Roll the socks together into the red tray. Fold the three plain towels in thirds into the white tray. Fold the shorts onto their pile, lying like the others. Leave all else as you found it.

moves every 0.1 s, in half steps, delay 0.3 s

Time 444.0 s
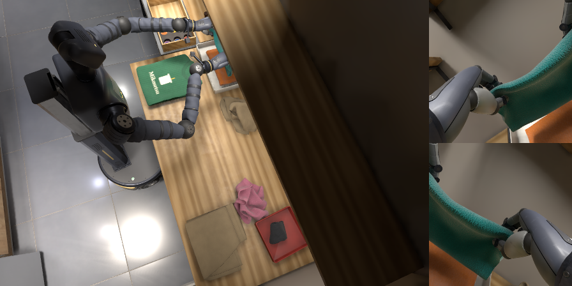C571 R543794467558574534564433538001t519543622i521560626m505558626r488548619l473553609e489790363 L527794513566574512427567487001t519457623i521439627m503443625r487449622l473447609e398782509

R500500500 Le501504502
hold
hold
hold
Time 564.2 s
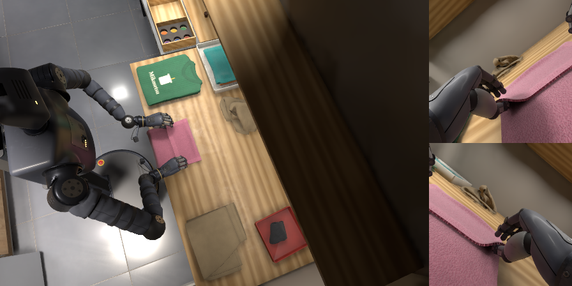C571 R483833333554576535564435542016t515531624i521562625m504562625r487562622l473564609e464761248 L464833384563577510424564488017t515470625i521438626m504438625r487438621l472436609e355786425

hold
hold
hold
R489496496502500499500 L490498498500500497500e497498505
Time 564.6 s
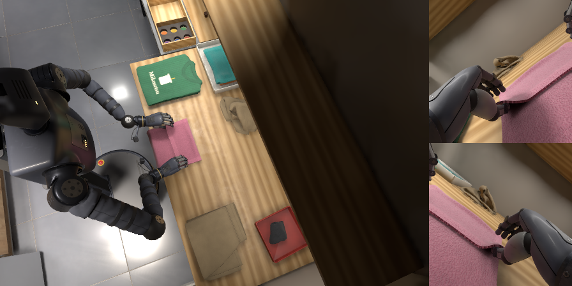C571 R483832333554576535564435542025t515527624i521567625m504567625r487567622l472569609e464761248 L464832384563577510424564488024t515473624i521433626m504433625r487433622l473431609e355786425

R476492491503500497500t500499500i500501500m500501500r500501500l500501500 L478494493500500494500t500502500i500499500m500499500r500499500l500499500e488496505
R463490485503500495500 L463488485502500493500
R453488480505500490500t500497500i500502500m500502500r500503500l500503500 L450486480502500490500t500503500i500498500m500497500r500497500l500497500
R442490476506500489500m500502500e470526478 L441492478502500487500i500498500
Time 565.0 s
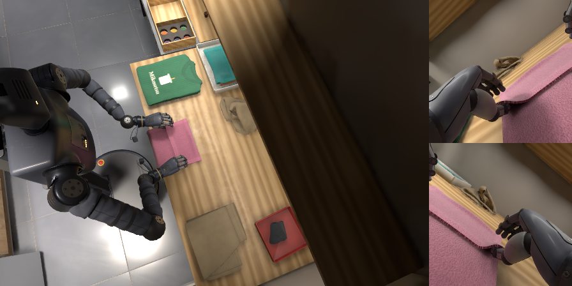C571 R483832333554576536564435542026t515526624i521567625m504567625r487568622l472570609e464761248 L463832384564576510425565488025t515473624i521433626m504433625r487432622l473430609e355786426

R435496474509500486500t500496500i500504500m500504500r500504500l500504500e462534478 L435498474502500485500t500503500i500497500m500496500r500497500l500496500
R431500473511500485500e460538487 L431502473503500482500t500503500i500497500m500497500r500497500l500497500
R430504471511500482500t500496500i500504500m500504500r500504500l500504500e454542487 L428506472503500479500t500503500i500497500m500497500r500497500l500497500
R428506472513500481500t500495500i500505500m500505500r500505500l500505500e442546482 L428510472503500479500t500505500i500495500m500495500r500495500l500495500
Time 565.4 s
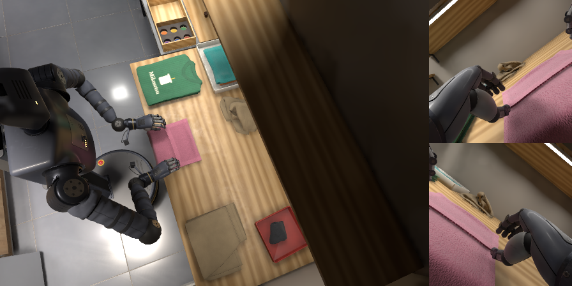C571 R471829328559571539559429539031t515524624i521570625m504570625r487571622l473573609e460764244 L452829379570570512430571489031t515476624i521430626m504430625r487429622l472428609e348785425

R431510473513500481500e432546480 L431510473503500479500t501503500i500497500m500497500r500497500l500497500
R439512476511500479500t500494500i500506500m500506500r500506500l500506500e434542486 L439510476502500477500t501507500i500493500m500494500r500494500l500494500
R448516479511502479500t501496500i500503500m500503500r500503500l500503500e437542494 L450514480503498476500t500503500i500497500m500498500r500497500l500498500
R454530484513506478500t501493500i500507500m500507500r500507500l500507500e428548509 L460530482505496475500t500508500i500492500m500493500r500492500l501495500
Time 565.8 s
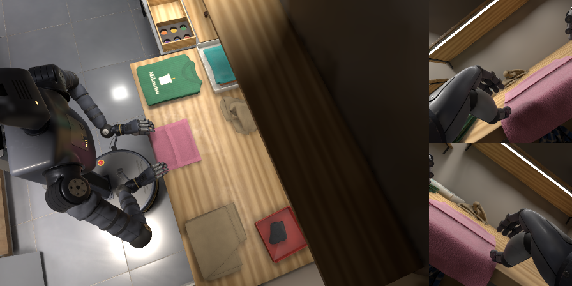C571 R458830323567560544550420533039t515520624i521574625m504574625r487575622l473577610e449773240 L438830374579560513441580491038t514480624i521426626m504426625r487426622l472424610e340786422

R461546489514508477500t500497500i500503500m500503500r500503500l500503500e419554523 L467548484506494473500t500503500i500498500m500497500r500497500l500497500
R467558492514508477500t500492500i500507500m500507500r500507500l500504500e412556537 L474560485505494475500t500509500i500492500m500492500r500492500l500491499
R473562494511508479500t500497500i500503500m500503500r500503500e413552547 L479562489504496478500t500503500i500497500m500497500r500498500l500496500
R483552496508506485500t500494500i500506500m500506500r500506500l500505499e428538542 L488552492504498483500t500507500i500494500m500493500r500494500l500495499
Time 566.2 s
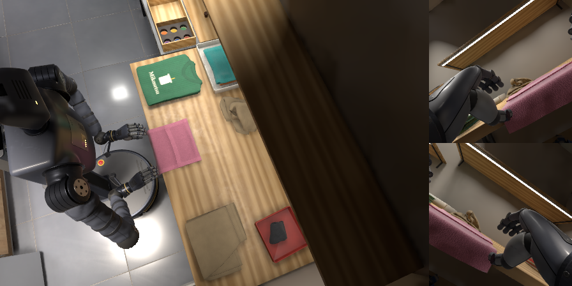C571 R446834318577542547536409522054t515512624i521582625m504582625r487582622l472585610e435782239 L426834369589542516458591493053t515487625i521419626m504419625r487418622l473417610e338789416

R490538498505504490500t500496500l500504499e447526536 L495538497502498487500m500496500l500497499
R496522498503502495500e472514522 L499522498l500498499
L500508500500498500500
Ll500501501
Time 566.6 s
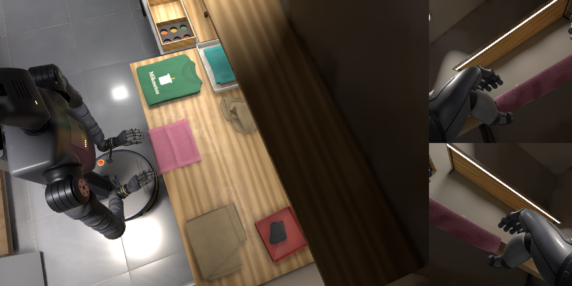C571 R441845317584527546524404513066t515507624i521588625m504588625r487588622l472590609e417793247 L423845366594527519474596495066t515493625i521413626m504413625r487412622l472411609e344795402

hold
R501500502t500498500i500502500m500502500r500502500l500502499 L501500502t500502500i500497500m500498500r501498500l500499500
R507498505 L507498505l500497499
R512494508t500497500i500503500m500503500r500503500l500503499 L515496508t500504500i500496500m500496500r500496500l500496498
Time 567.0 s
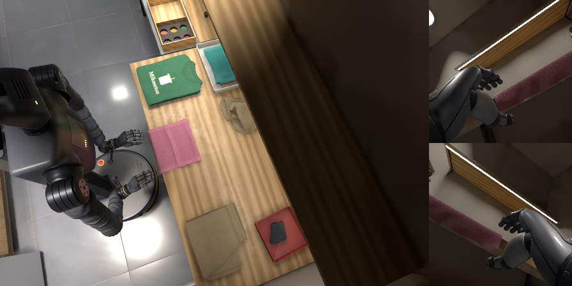C571 R441847317585525546522403512069t515505624i521589625m504589625r487590622l472591609e413795250 L422847366595525520475597494069t515496625i521411626m504411625r487411622l472409609e346797398

R516492510e502498493 L519494510t500503500
R516492510t500497500i500503500m501503500r500503500l499505498e503498495 L518494511t500504500i500496500m500496500r500496500l500496498
R515494508 L518494511
R517494507t500498500 L518496511l499495498
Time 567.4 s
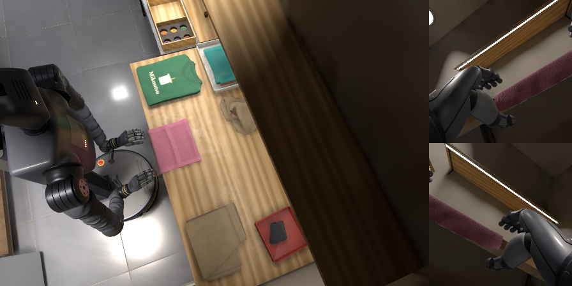C571 R442846318585525546522403512074t515502624i521592625m503592625r487592622l473592608e414795250 L425846367594526520475597494076t515499625i521408626m504408625r488407622l473408608e347797399

R521496508 L521498508
R522498510 L524498509
R522500510 L524498509
R524500509 L522500510
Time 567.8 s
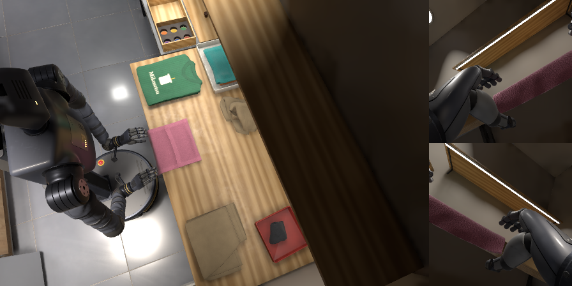C571 R445845319585525546522403512079t515500624i521594625m504594625r487595622l473594607e415794249 L428845369594526520475597494082t515502625i521404626m504405625r488404622l473407608e348796401

R524498509 L522500510
R521498508m500501500 L524498509m500499500r500499500
R521500508 L524500509
R521500508m499500500 L521500508i500499500m501500500r500501500l500499500
